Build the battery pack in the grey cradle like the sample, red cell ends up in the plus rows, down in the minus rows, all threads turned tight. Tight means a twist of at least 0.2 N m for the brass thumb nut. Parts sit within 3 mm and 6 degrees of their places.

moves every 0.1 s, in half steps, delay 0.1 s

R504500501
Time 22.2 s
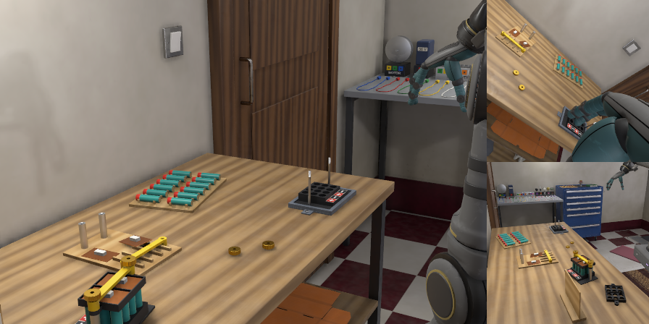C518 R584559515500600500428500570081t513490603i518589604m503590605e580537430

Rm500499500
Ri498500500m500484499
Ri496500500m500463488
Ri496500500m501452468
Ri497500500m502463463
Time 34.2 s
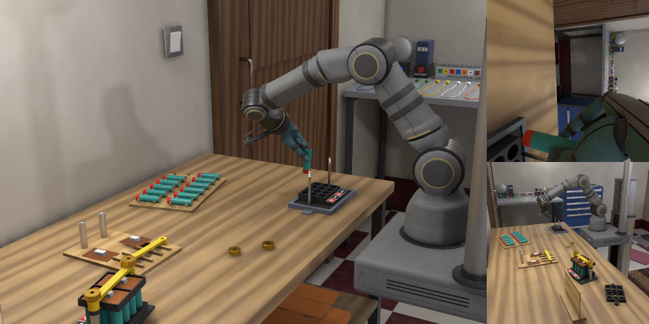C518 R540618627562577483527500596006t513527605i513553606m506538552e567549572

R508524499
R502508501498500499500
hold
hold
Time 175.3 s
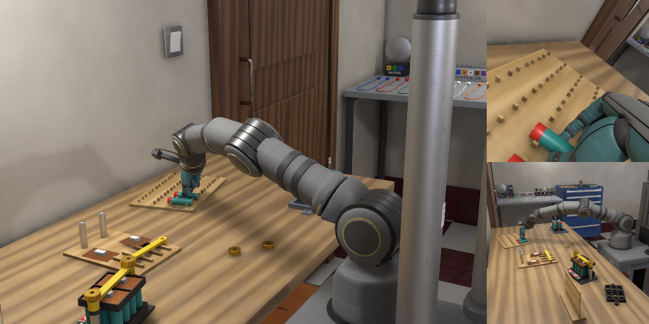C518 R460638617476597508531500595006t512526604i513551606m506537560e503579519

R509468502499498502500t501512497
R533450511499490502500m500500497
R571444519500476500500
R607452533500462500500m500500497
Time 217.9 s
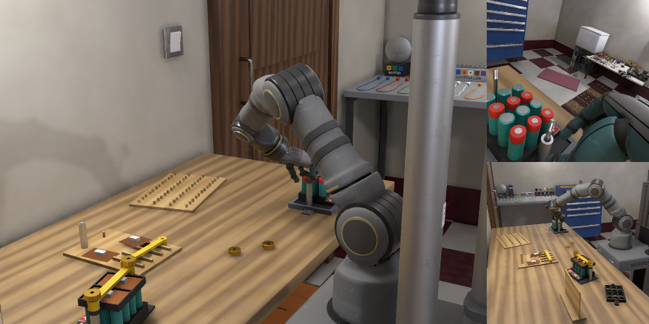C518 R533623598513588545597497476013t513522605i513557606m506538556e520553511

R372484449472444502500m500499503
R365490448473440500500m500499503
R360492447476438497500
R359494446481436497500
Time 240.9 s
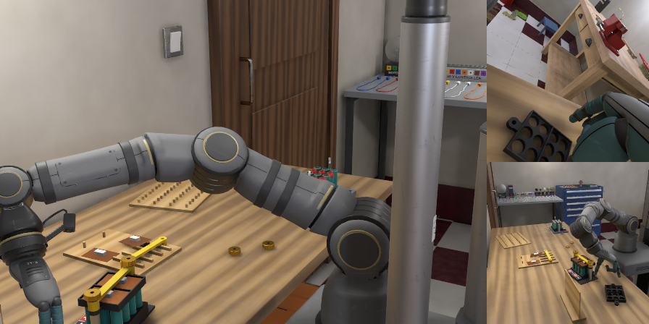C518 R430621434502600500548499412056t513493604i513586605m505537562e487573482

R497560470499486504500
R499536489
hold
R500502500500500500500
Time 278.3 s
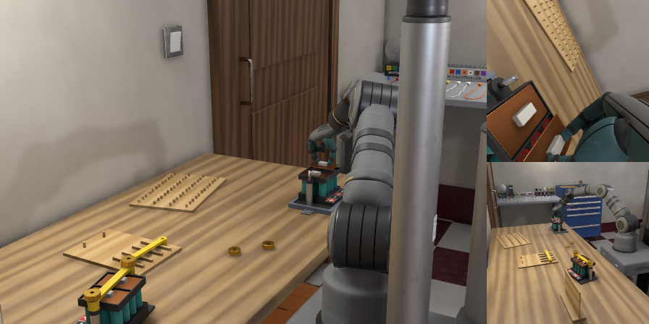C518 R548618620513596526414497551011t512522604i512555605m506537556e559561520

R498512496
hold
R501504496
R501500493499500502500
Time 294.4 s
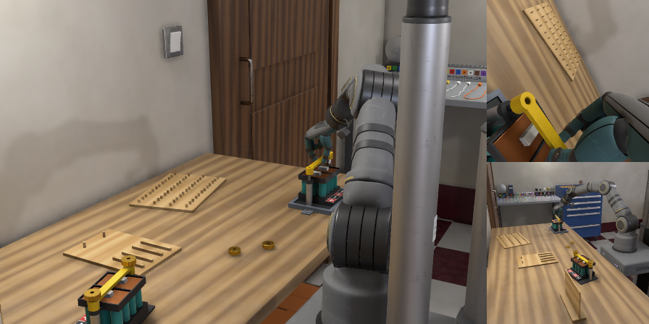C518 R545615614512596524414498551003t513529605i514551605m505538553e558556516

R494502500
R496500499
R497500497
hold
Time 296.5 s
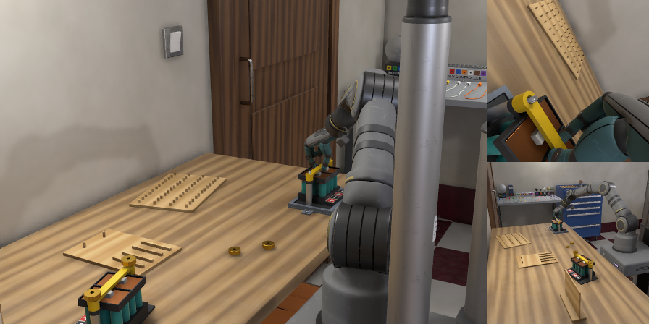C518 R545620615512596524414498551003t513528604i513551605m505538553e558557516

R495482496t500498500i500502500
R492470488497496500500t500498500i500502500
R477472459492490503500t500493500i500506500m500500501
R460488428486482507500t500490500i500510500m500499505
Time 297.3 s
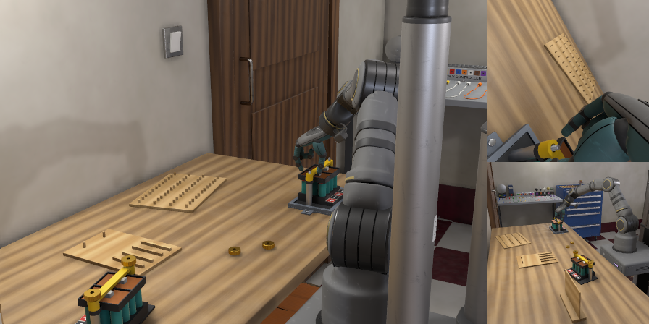C518 R536617598505599515408498539020t513517605i513562605m505537558e557550509

R427514367467464508500
R427516367465464507500
R426524369466464505500m500500501
R429534374468466504500
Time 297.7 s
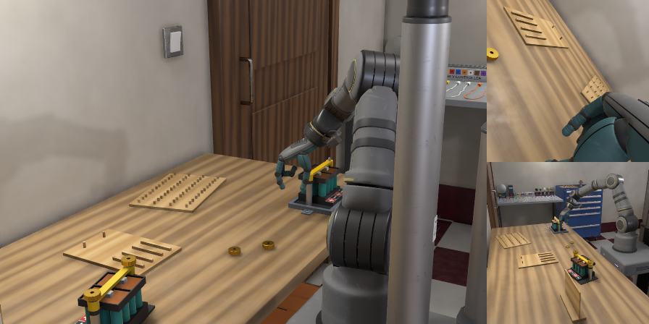C518 R523619574499600496402499519021t513516604i513562605m505537561e554545501

R436544385470470501500
R445550404474474499500
R463552433482482500500
R476550460489488501500
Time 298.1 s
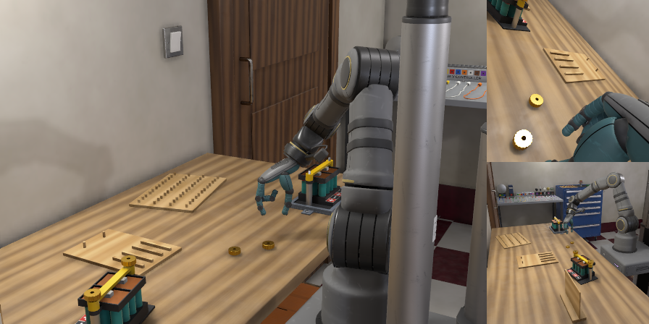C518 R512626553500598479400500500021t513516604i513562605m505537562e551543499

R490534484
hold
hold
hold
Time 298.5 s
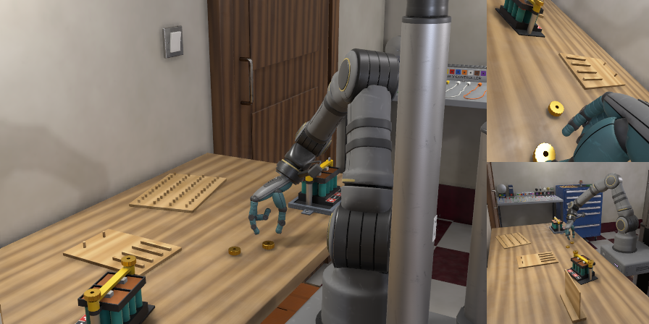C518 R509633548501597474400500495021t513516604i513562605m505537562e551545502

hold
hold
hold
R500500503
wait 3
R498516496
R498530490
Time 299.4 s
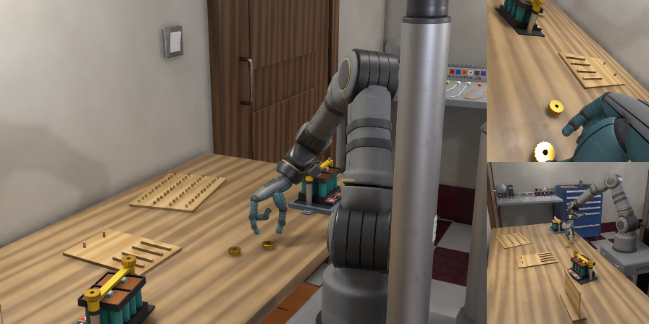C518 R509633548501597474400500495021t513516604i513562605m505537562e551545502

R498540490
R498534490
R498522496
hold
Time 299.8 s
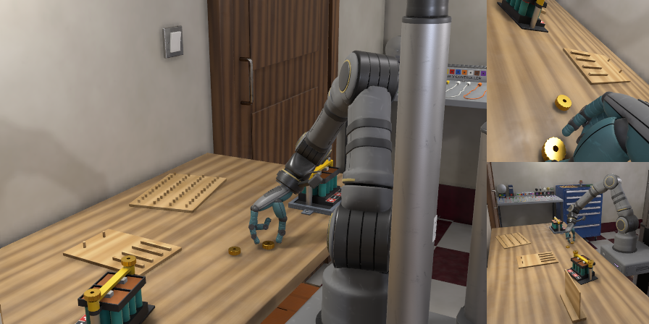C518 R509638547501597474400500495021t513516604i513562605m505537562e551546504

hold
R500500500
hold
Rt500503500i500498500
Rt500505500i500496500
Rt500505500i500496500
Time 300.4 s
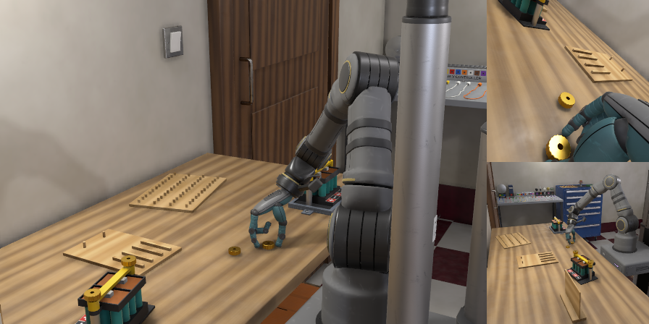C518 R509640547501597474400500495019t513517604i513562605m505537562e552546505

Rt500505500i500496500
Rt500504500i500496500
Rt500504500i500496500
Rt500501500i500499500
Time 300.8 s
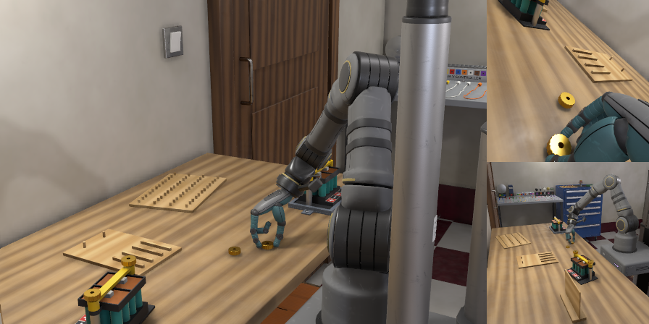C518 R509640547501597474400500495013t513522605i513558605m505537562e551546505

Rt500504499i501496499m500500499
Rt500509498i501492498m500500497
Ri501491498
R499498502t501510498i501490498m500500497
R499484502m500500497
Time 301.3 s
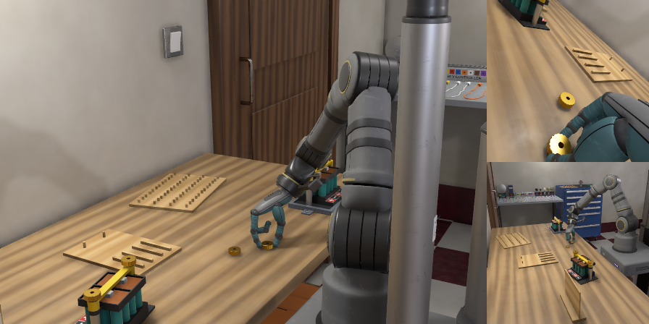C518 R509640547501597474400500495011t513523605i513557605m505537560e551546505

R502466504501502498500
R508444518501508498500m500500497
R520430538500518500500
R531416565500528500500
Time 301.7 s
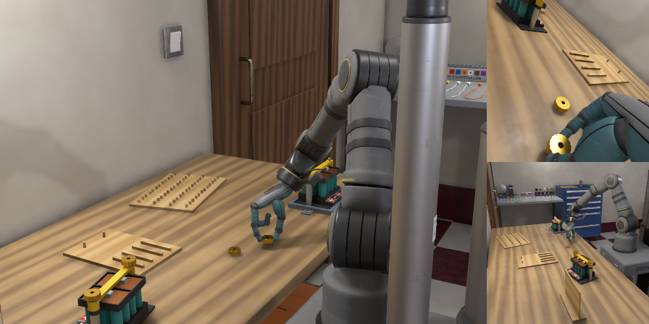C518 R509636547501597474400500495011t513523605i513556605m505537557e551545502

R541410584500536500500m500500498
R552416601500544500500e519506509
R558430612499548502500
R562448621499552502500m500501498
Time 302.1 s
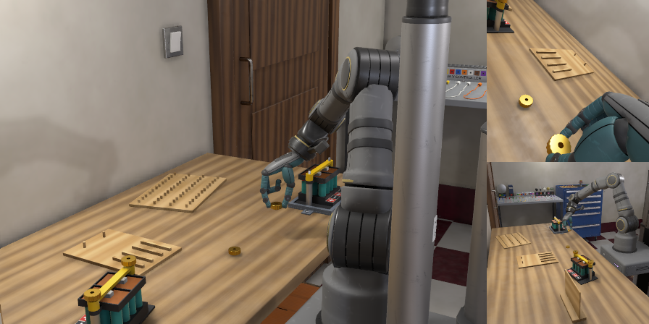C518 R515622558497597475401500512011t513523605i513556605m505537555e552544500

R564460625500554500500
R564470628500556500500
R565474626501556498500
R559474618500552500500
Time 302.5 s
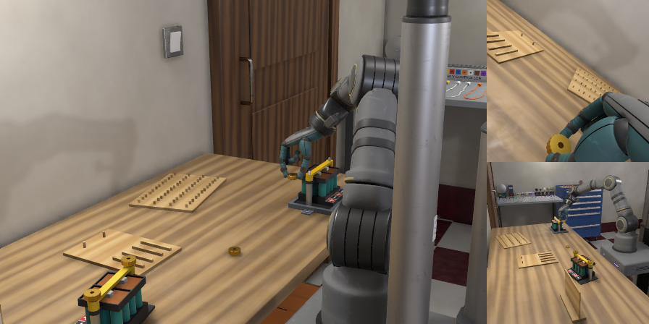C518 R527612582488596477411500546011t513523605i513556605m505538553e556549508

R551476603503546500500
R535498573503532500500
R518518543503520500500
R507524517
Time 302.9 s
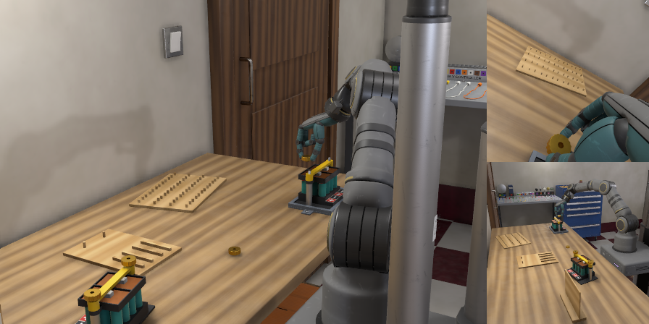C518 R536608599482596480426500568011t513523605i513556605m505538553e558556516

hold
hold
hold
hold
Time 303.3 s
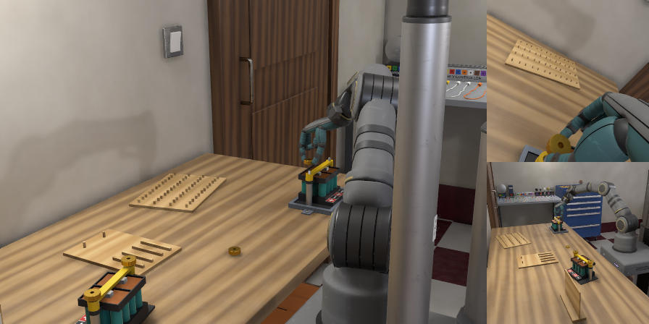C518 R537611603481597482430500572011t513523605i513556605m505538553e558558517

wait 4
R498500499497500503500
R500504497498500506500
R500512497498500506500
R500520497
R497520500
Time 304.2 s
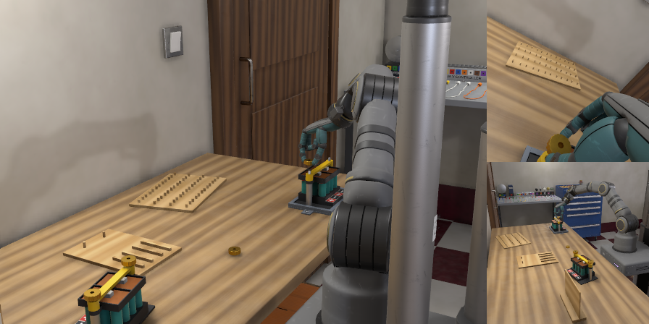C518 R537612602479596481430499572011t513523605i513556605m505538553e559558517

R497514500
R497510500
R498506499
R500508500
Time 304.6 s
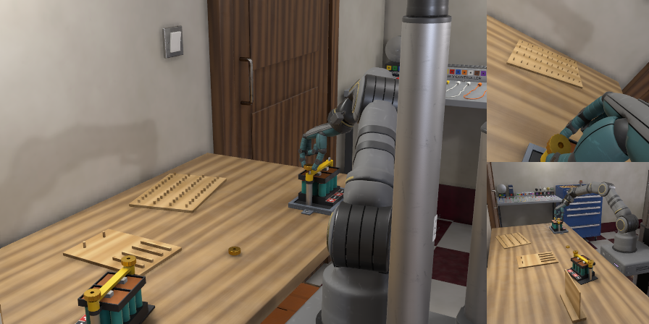C518 R537615602478596481430498572011t513523605i513556605m505538553e559559518

R500508500
hold
R497502500
hold
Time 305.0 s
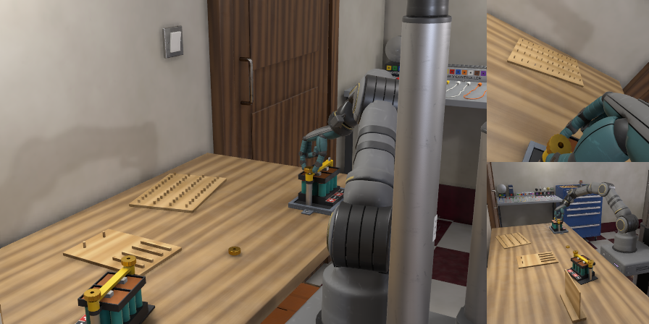C518 R537616602478596481430498572011t513523605i513556605m505538553e559559518

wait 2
Rt501507498i501493498
Rt500503499i500498499
Rt500499500i500501500
R498498499t500499500i500502500
R498482499t500498500i500502500
R495468493500496500500t500498500i500502500
R474474466500484500500t500495500i500504500m500500501
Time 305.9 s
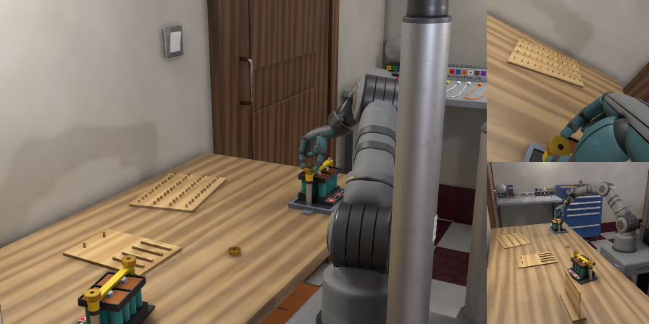C518 R537615602478596481430498572015t513521605i513558605m505538552e559559518

R446492434500470500500t500496500i500503500m500499505
R421508402501456498500
R407512384501450498500t500499500m500500505
R403516377501446498500m500500505
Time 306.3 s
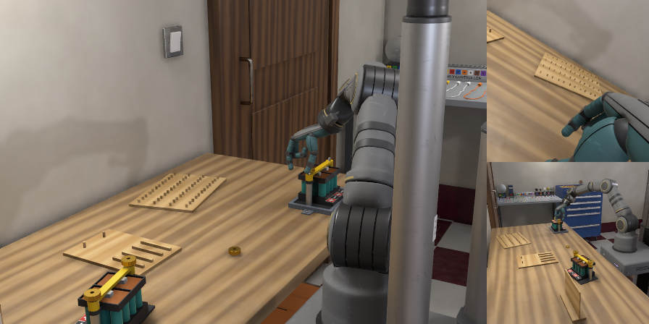C518 R530613593481596478421498561020t513517605i513561605m505537556e557553513

R400516375500446497500m500500505
R400518375500444497500
R401520373500444497500
R404530376500446500500
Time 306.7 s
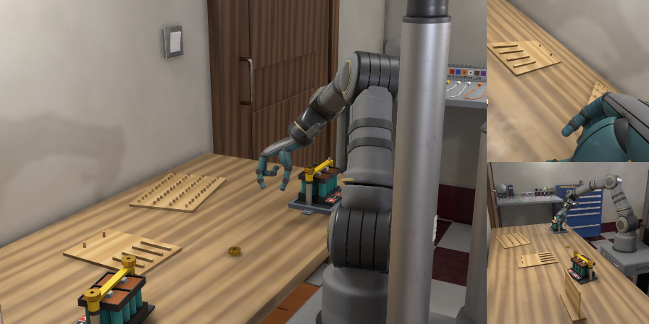C518 R513616571491596475405499533020t513517605i513562605m505537562e552546504

R409542383500450500500
R418552396500456500500
R432558414501462498500e489502506
R454560441500474500500
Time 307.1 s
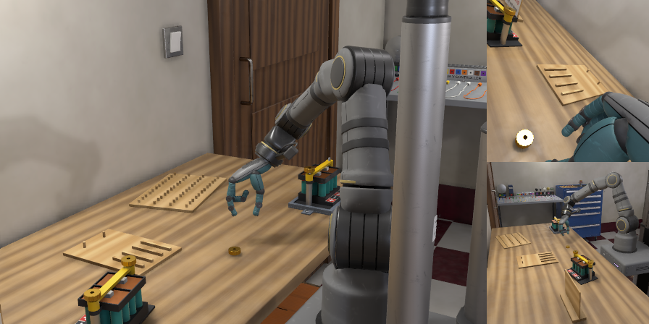C518 R496624548500597474400500499020t513517605i513562605m505537562e547543499

R472554465500484500500
R488536487
hold
R498504499
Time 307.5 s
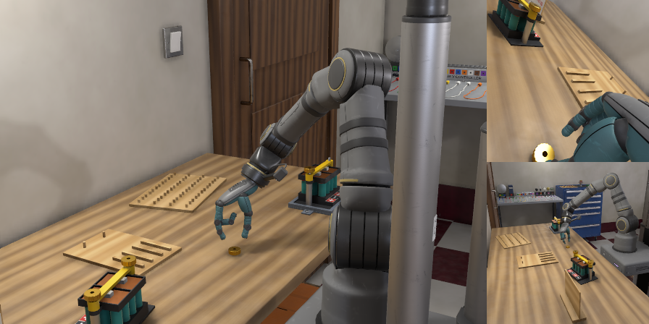C518 R491633542503597474401500489020t513517605i513562605m505537562e547545502

R500500500
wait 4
R500500503
hold
hold
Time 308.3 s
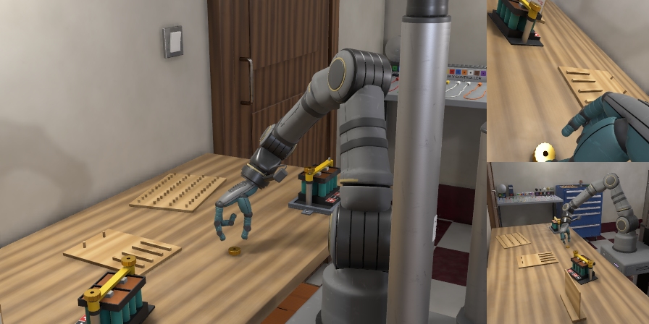C518 R491633542503597474401500489020t513517605i513562605m505537562e547545503

hold
R500516494
R499530492500498500500
R499540489
R500534494
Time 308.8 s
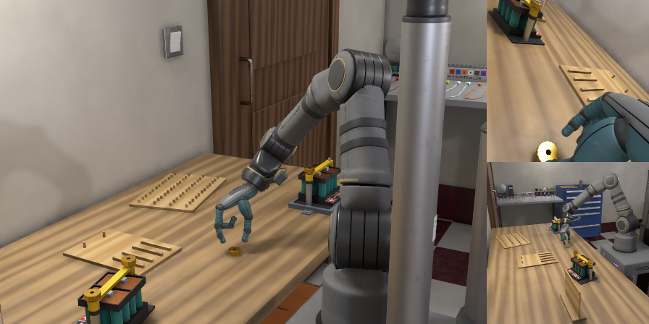C518 R491635541503597474401500489020t513517605i513562605m505537562e547545504

R500524497
hold
hold
hold
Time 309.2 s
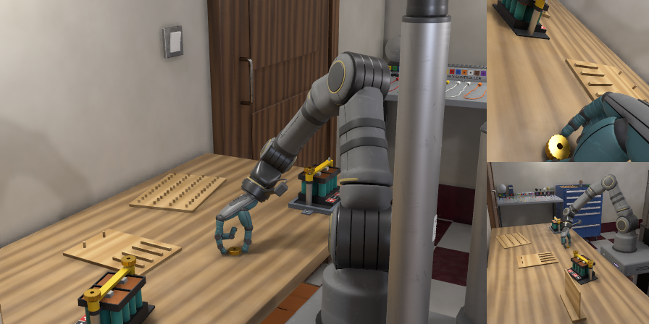C518 R491640540503597474401500489020t513517605i513562605m505537562e547547506

Rt500504500i500497500
Rt500506500i500495500
hold
Rt500506500i500495500
Rt500501500i500495500
Rt500504499i500497499
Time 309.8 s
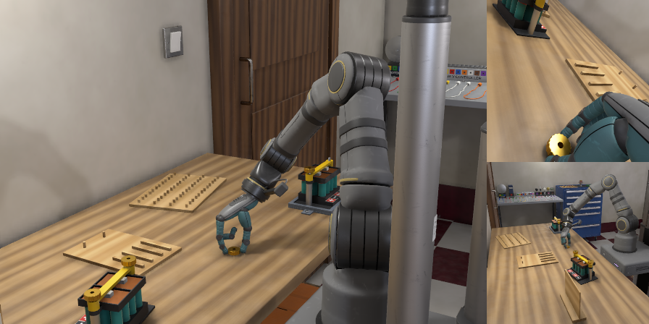C518 R491640540503597474401500489013t513521605i513557606m505537562e547547506

Rt501508498i501493498m500500498
Rt501509498i501493498m500500497
R500496500t500505499i500496499
R500482500t500504499i500497499m500500497
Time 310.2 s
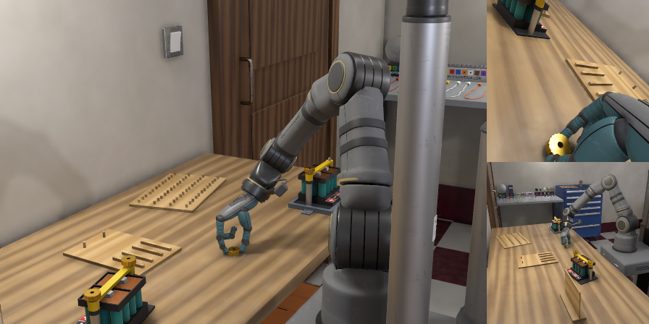C518 R491640540503597474401500489012t513522605i513556605m505537560e547547506

R502462504500504500500m500500497
R514442523500514500500
R531428546500526500500
R553418573500540500500
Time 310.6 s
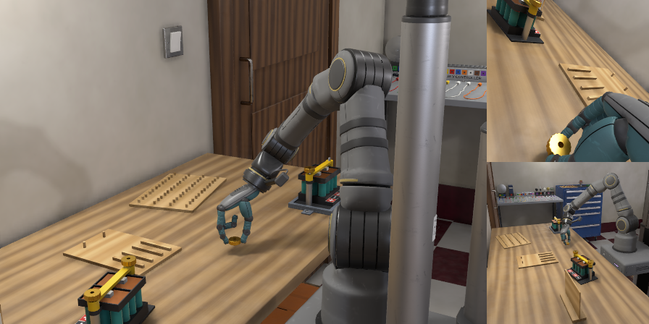C518 R493633542502597474400500493012t513522605i512557605m506537557e547545503

R567414593500550500500i501495499
R578426608500560500500t500506499i501494499m500500499
R583444615500564500500i501493499m500500498
R586462618500566500500t500508498i501492498
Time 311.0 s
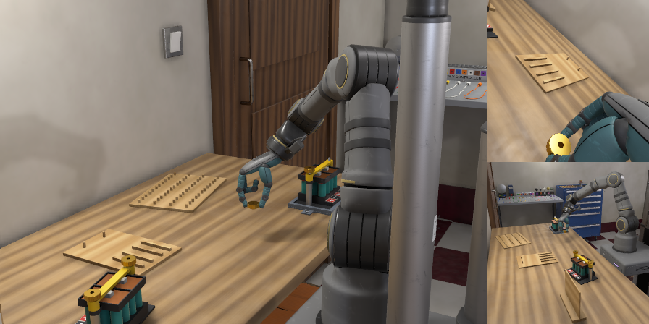C518 R504619559494597475403500524012t513522605i513557605m506537556e549542498

R586474620500568500500t501509498m500500498
R586478620500568500500i501491498m500501498
R586480620500568500500
R586480620500568500500
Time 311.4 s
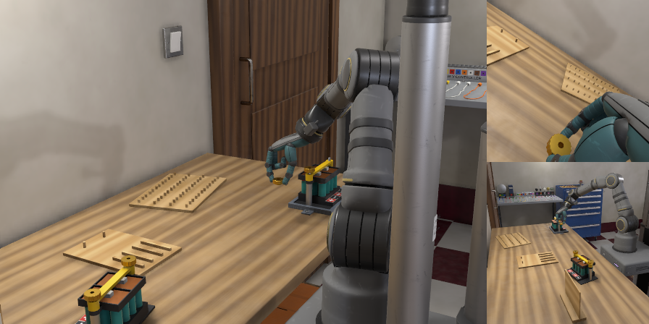C518 R519614580484596479420500560012t512522604i513556605m506538554e552544501

R586482620500568500500
R586482620501568498500
R584484619501568498500
R583484618501568498500
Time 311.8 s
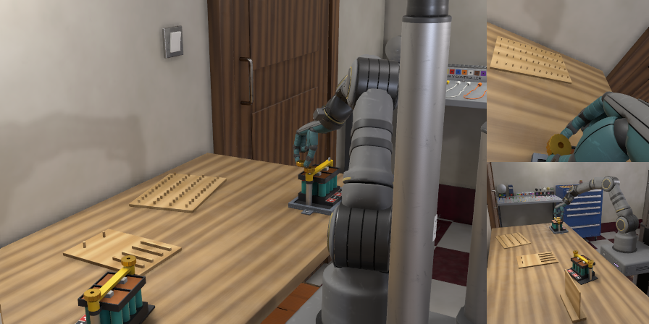C518 R534611601477596486451501587012t512522604i513556605m506538553e554549508

R578484614501566498500
R574484607501560498500
R563486595501554498500
R544506568503538500500
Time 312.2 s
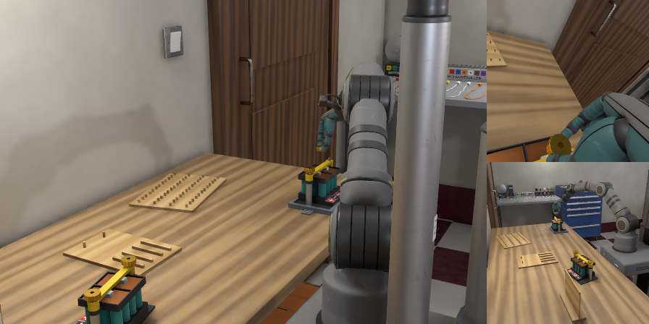C518 R548608621474596496488501599012t512522604i513556605m506538553e554558518

R524524542503524500500
R508526518
R502514507501504498500
hold
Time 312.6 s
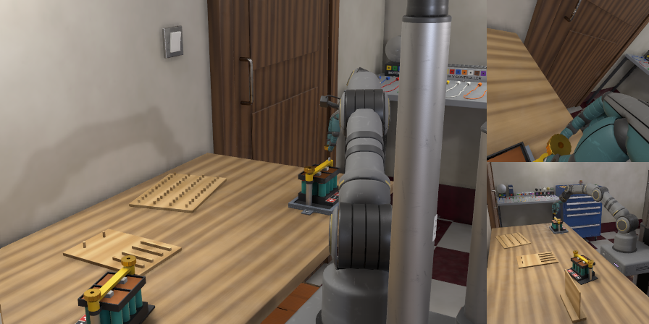C518 R553611628473596500502500600012t512522604i513556605m506538553e554565524

hold
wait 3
R497500497
hold
hold
